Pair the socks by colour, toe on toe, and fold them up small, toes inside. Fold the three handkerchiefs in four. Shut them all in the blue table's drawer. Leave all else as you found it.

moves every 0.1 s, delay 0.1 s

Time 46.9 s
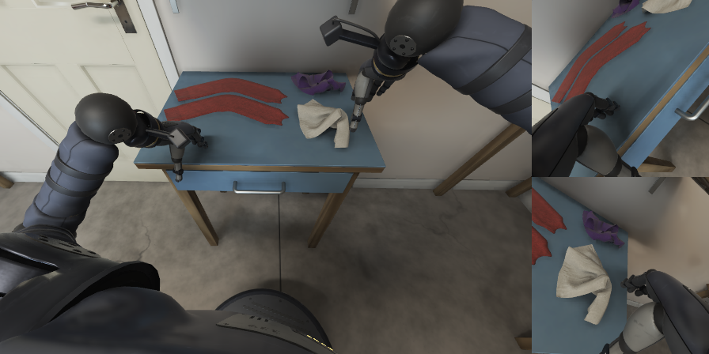C553 R551571349500600500531500595096t515488623i521606624m504606625r487607622l472604602e609545282 L454598336500600500469500405096t515512623i521394624m504394625r487393622l472396602e392601285 E519553

hold
E509497
E532488
E564476
E597463
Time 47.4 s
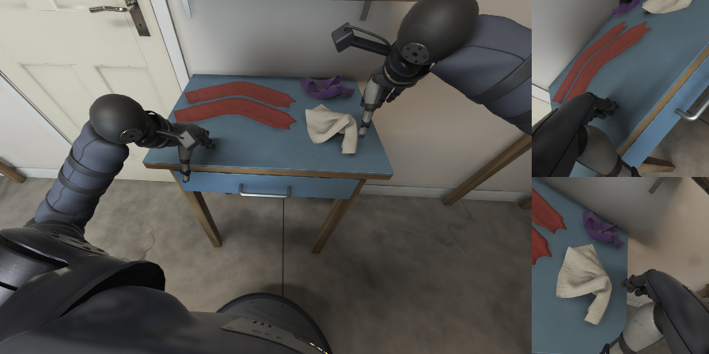C551 R564571342500600500542500591096t515488623i521606624m504606625r487607622l472604602e614546269 L466599340500600500458500409096t515512623i521394624m504394625r487393622l472396602e398602297 E525551

E624454
E639448
E642447
E630451
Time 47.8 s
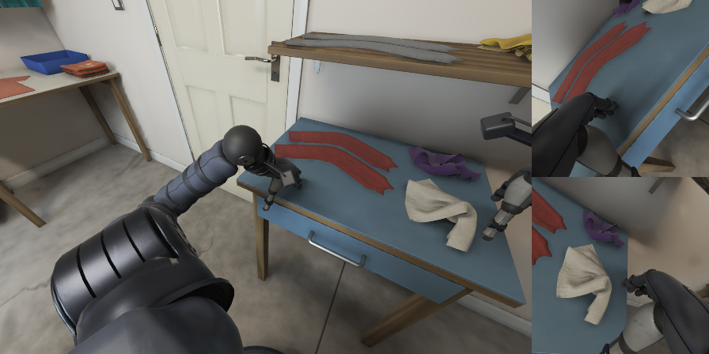C537 R619576281500600500588500548096t515488623i521606624m504606625r487607622l472604602e615551193 L539604338500600500412500452096t515512623i521394624m504394625r487393622l472396602e458607343 E562537

E607460
E573473
hold
hold
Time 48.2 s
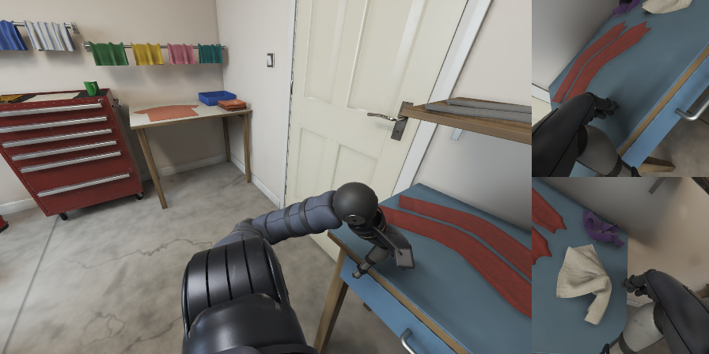C531 R629579242500600500598500519096t515488623i521606624m504606625r487607622l472604602e598554159 L571607320500600500402500481096t515512623i521394624m504394625r487393622l472396602e496610350 E579530

hold
hold
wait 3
E493500
E472498
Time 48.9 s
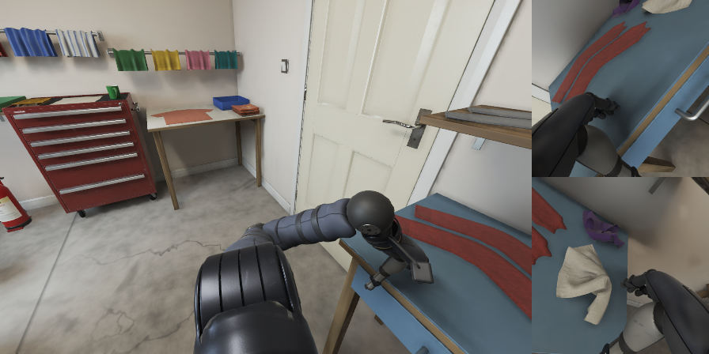C530 R629579241500600500598500518096t515488623i521606624m504606625r487607622l472604602e598554158 L571607320500600500402500482096t515512623i521394624m504394625r487393622l472396602e497610350 E580530

E442496
E409493
E380491
E360490
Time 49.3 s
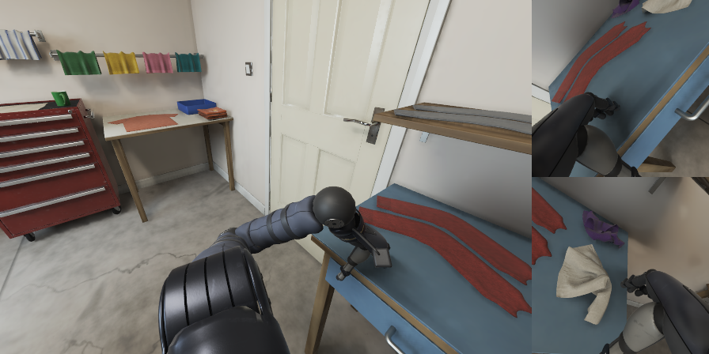C529 R622579273500600500590500543096t515488623i521606624m504606625r487607622l472604602e613554186 L545607335500600500410500457096t515512623i521394624m504394625r487393622l472396602e465610345 E565529

E351490
E354490
E368491
E393492
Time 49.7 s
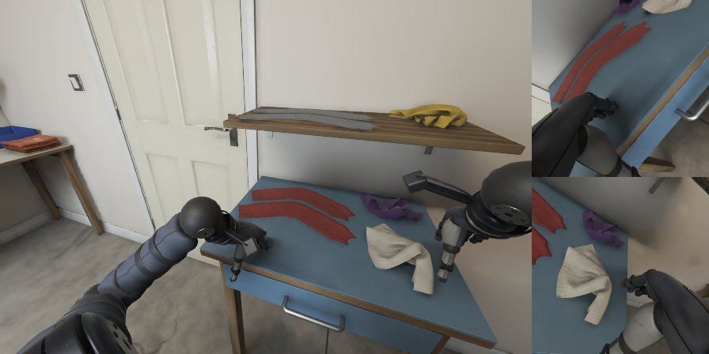C527 R564581340500600500541500591096t515488623i521606624m504606625r487607622l472604602e613555267 L466608337500600500459500409096t515512623i521394624m504394625r487393622l472396602e398611293 E525526

E426494
hold
hold
hold
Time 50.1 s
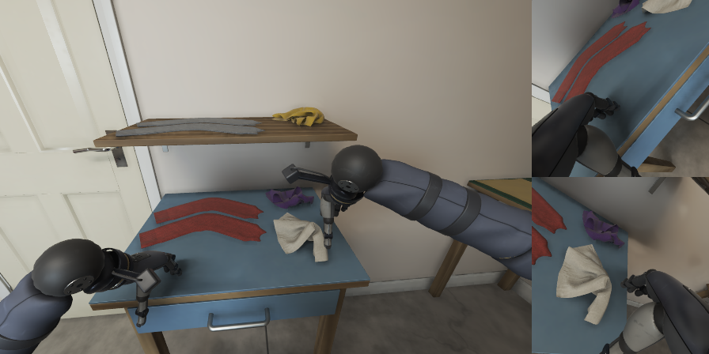C525 R534581352500600500517500599096t515488623i521606624m504606625r487607622l472604602e600556293 L440609325500600500483500401096t515512623i521394624m504394625r487393622l472396602e385612265 E510525

hold
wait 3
L500499500
R500501500e501499500 L500496500e500497500
Re501497500 L500493500e500492500
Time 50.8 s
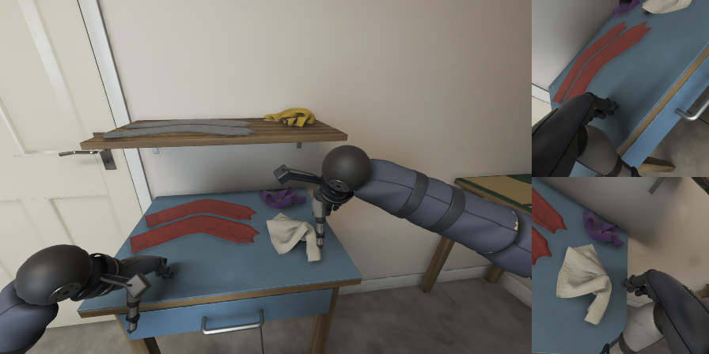C525 R533581352500600500516500599096t515488623i521606624m504606625r487607622l472604602e600556294 L439608324500600500483500401096t515512623i521394624m504394625r487393622l472396602e385611265 E510525

Re502495499 L500489500e500489499
Re502494499 L500486500e500486499
Re502492499 L500483500e500483499
Re503491499 L500482500e500482499
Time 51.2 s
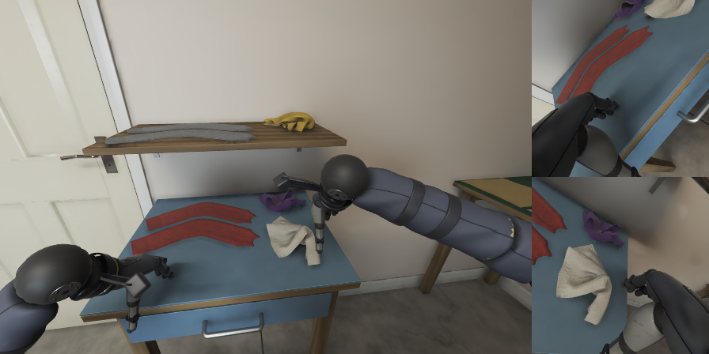C525 R533587352500600500516500599096t515488623i521606624m504606625r487607622l472604602e600558294 L439608324500600500483500401096t515512623i521394624m504394625r487393622l472396602e385611264 E510525

Re502491499 L500481499e500481500
Re502491499 L500481499e500481500
Re502491499 L500481500e500481500
Re502492499 L500483500e500483500
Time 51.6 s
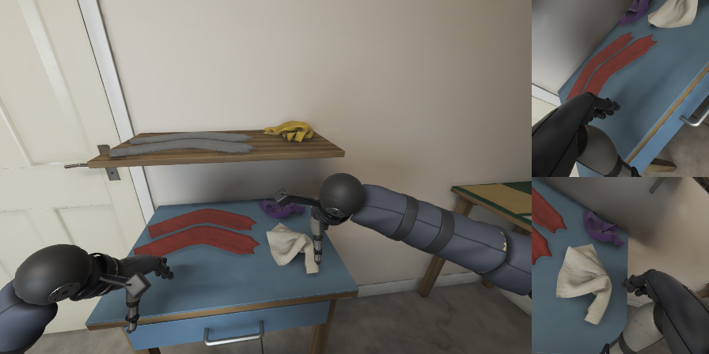C525 R533595352500600500516500599096t515488623i521606624m504606625r487607622l472604602e601563293 L439608324500600500483500401096t515512623i521394624m504394625r487393622l472396602e385611264 E510525

R500500500e501494499 L501486500e500486499
R500499500e501495499 L501490500e500489500
Re501496499 L500493500e500493500
hold
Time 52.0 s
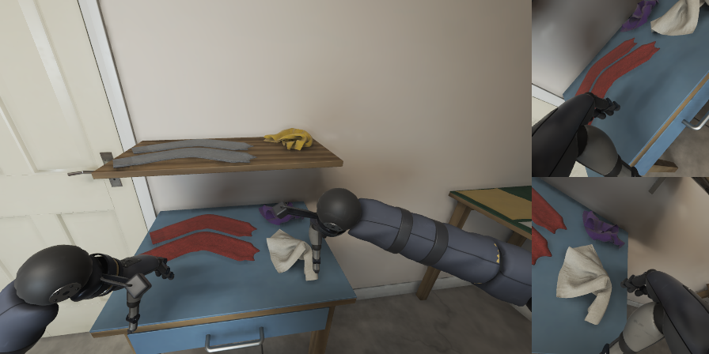C525 R533601352500600500516500599096t515488623i521606624m504606625r487607622l472604602e602566293 L439609324500600500483500401096t515512623i521394624m504394625r487393622l472396602e385612264 E510525

hold
hold
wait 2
R502500499 B500500501
R503500498 L499500499 B501500504
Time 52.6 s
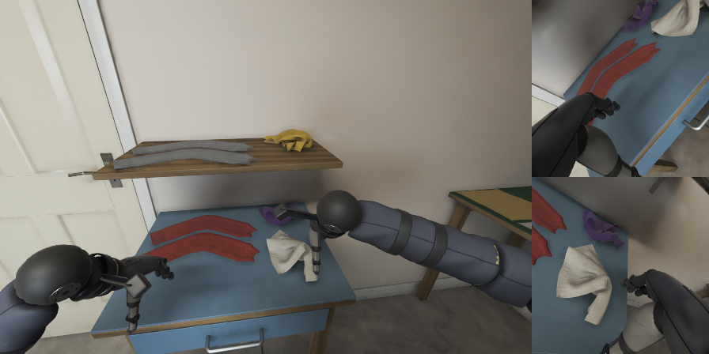C525 R533601352500600500516500599096t515488623i521606624m504606625r487607622l472604602e602566293 L439609324500600500483500401096t515512623i521394624m504394625r487393622l472396602e385612264 E510525

R503500497500501500500 L497500498500499500500 B502500507
R503499496 L495500498 B503500510
R505500495500501500500 L495500499500499500500 B503500512
R507500494500502500500 L496500499500499500500 B504500514
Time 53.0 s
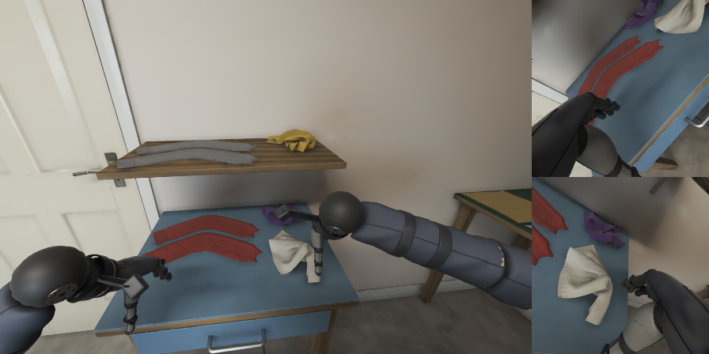C525 R535601350500600500517500598096t515488623i521606624m504606625r487607622l472604602e603566292 L438609323500600500484500401096t515512623i521394624m504394625r487393622l472396602e384612262 E510525

R509500492500503500500 L496499499 B505500516
R512499491500503500500 L496499499499499500500 B505500518
R514500490500503500500 L496500499 B505500520
R515500489500503500500 L496500498500499500500 B506500521
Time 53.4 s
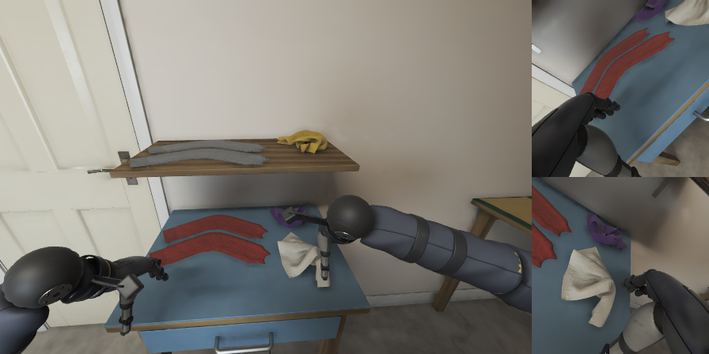C525 R539601347500600501521500598096t515488623i521606624m504606625r487607622l472604602e607566290 L436609323500600499486499401096t515512623i521394624m504394625r487393622l472396602e384612261 E510525

R515500488500503500500 L497500498 B506500522
R517500487499504500500 B506500523
R518500486499504500500 L499500500 B506500523
R518499486500505500500 L499499500500499500500 B507500523
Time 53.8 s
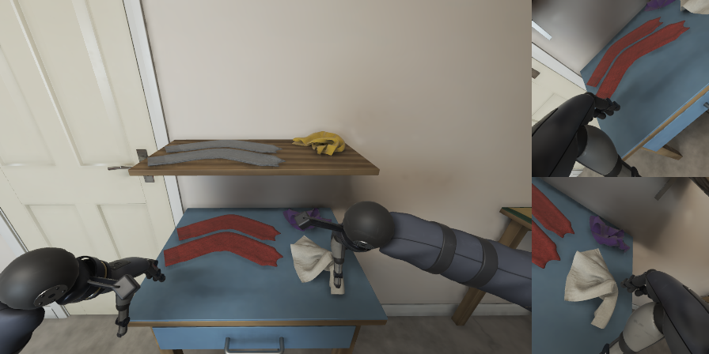C525 R546601341500600500527500596096t515488623i521606624m504606625r487607622l472604602e613567285 L435609323500600499486499401096t515512623i521394624m504394625r487393622l472396602e384612260 E510525

R519500485500505500500 B507500523
R519500485500504500500 L500500500 B506500523
R518500486500504500500 B506500522
R517499485500504499500 L501500499 B506500520
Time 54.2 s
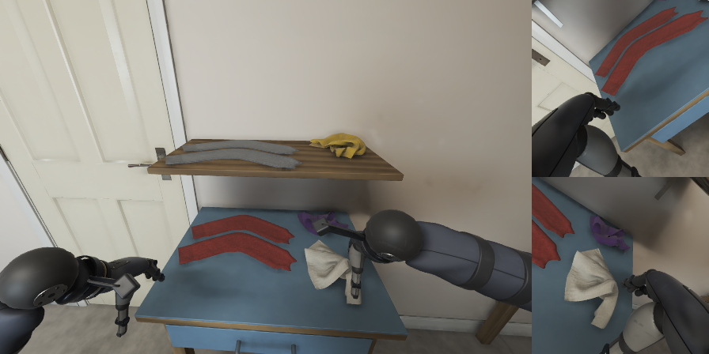C525 R554601335500600501533500594096t515488623i521606624m504606625r487607622l472604602e620567278 L434609323500600499487499401096t515512623i521394624m504394625r487393622l472396602e384612260 E510525

R516500486499505500500 L502500500500501500500 B505500519
R516500487499504500500 L503500501 B504500517
R514500487500503500500 L503499501 B504500515
R513500488500504500500 L503499501500501500500 B504500512
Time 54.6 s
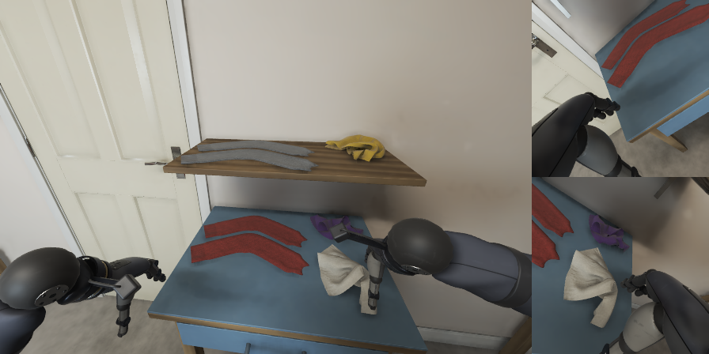C525 R562601329500600500539500592096t515488623i521606624m504606625r487607622l472604602e625566272 L435609323500600499486499401096t515512623i521394624m504394625r487393622l472396602e384612261 E510525

R511500491 L504500501 B503500510
R509500493499502500500 L504500501501501500500 B502500508
R508500493500502500500 L504500501 B501500506
R506499495500502500500 L505500501500501500500
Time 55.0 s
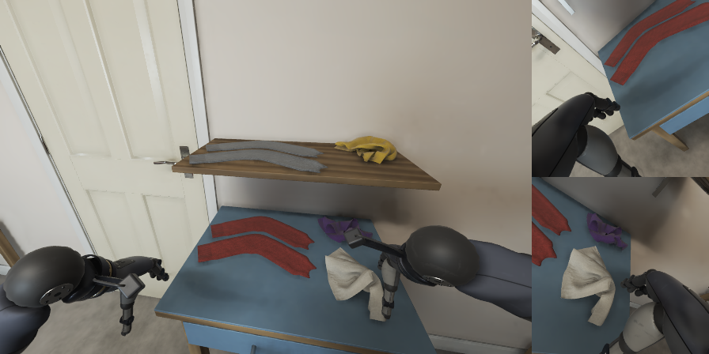C525 R566601325500600500543500590096t515488623i521606624m504606625r487607622l472604602e628566267 L437609323500600500485500401096t515512623i521394624m504394625r487393622l472396602e384612262 E510525

R505500497500502500500 L505500501500501500500
R504500498 L504500502500501500500
R503500498 L503500502500501500500
hold
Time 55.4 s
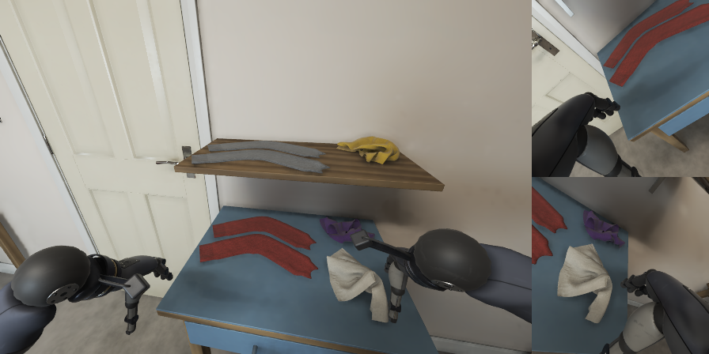C525 R568601324500600500545500589096t515488623i521606624m504606625r487607622l472604602e629566265 L439609324500600500483500401096t515512623i521394624m504394625r487393622l472396602e384612264 E510525

hold
hold
E497504
E485521
E468542
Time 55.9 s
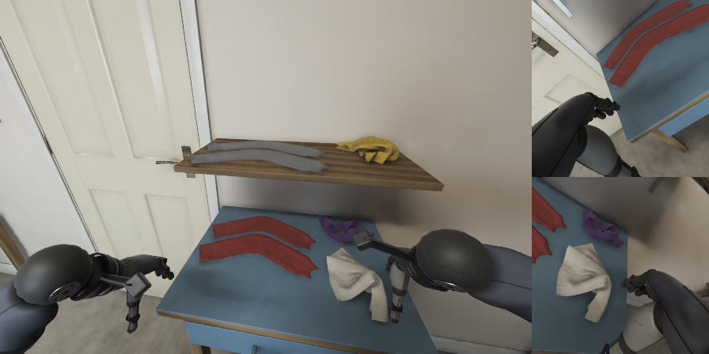C526 R568601324500600500544500590096t515488623i521606624m504606625r487607622l472604602e629566266 L438608324500600500484500401096t515512623i521394624m504394625r487393622l472396602e384611263 E510525

E459554
E465545
hold
hold
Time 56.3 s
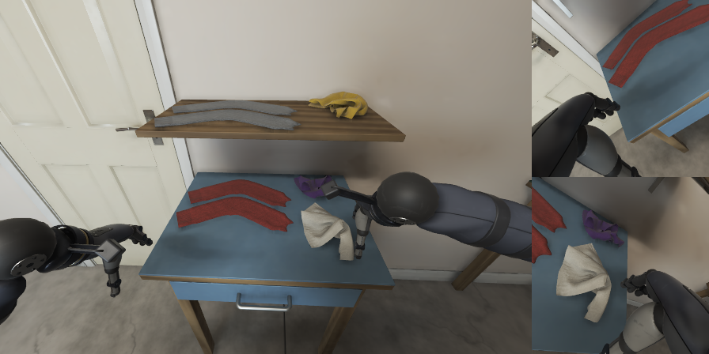C538 R552596334500600500530500596096t515488623i521606624m504606625r487607622l472604602e621562287 L424604314500600500500500400096t515512623i521394624m504394625r487393622l472396602e380607246 E501537

hold
hold
hold
hold
R490504508500499500500t500501501i500499501m500498500r500498500l500499501 L501502517500498500500t500499500i500501500m500502500r500502500l500501501e492487509
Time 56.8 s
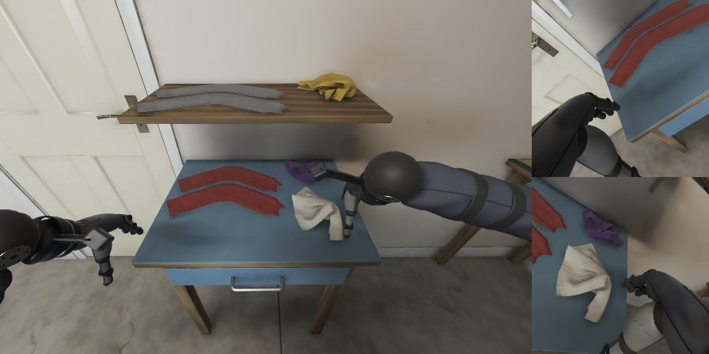C539 R550596335500600500529500596096t515488623i521606624m504606625r487607622l472604602e620561288 L423604313500600500501500400096t515512623i521394624m504394625r487393622l472396602e380606244 E500538

R480508517t500510501i500490501m500490500r500490500l500493504 L502505533500496500500t500490501i500510501m500510500r500510500l500507504e492482520
R476511521500498500500t500512501i500487501m500488500r500488500l500492504 L501507541500495500500t500488501i500513501m500512500r500512500l500508504
R476511521500498500500t500515501i500487500m500488500r500488500l501492504 L501507541500495500500t500485501i500513501m500512500r500512500l501508504
R476509519500498500500t500513500i500488500m500488500r500488500l501492503 L502505539501496500500t500487500i500512500m500512500r500512500l501508503
